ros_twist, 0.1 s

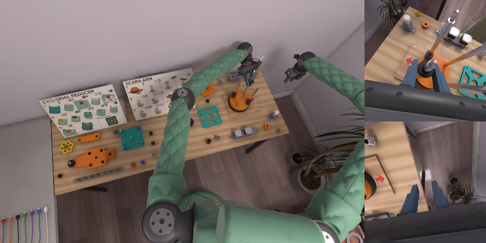R 936 -438 180, 1 0 -100, 33 -94 0, 28. L 881 -184 207, -53 -37 -76, -57 82 0, 29. Base. Camera 170 178 1329, 35 3 -94, 8 -100 0

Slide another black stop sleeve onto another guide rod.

right_twist: {linear: {x: 0.000, y: 0.000, z: 0.000}, angular: {x: 0.00, y: 0.00, z: 0.00}}
right_gripper: {position: 0.028}
left_twist: {linear: {x: 0.001, y: 0.003, z: -0.175}, angular: {x: 0.00, y: 0.00, z: 0.00}}
left_gripper: {position: 0.000}
cmd_vel: {linear: {x: 0.000, y: 0.000}, angular: {z: 0.00}}
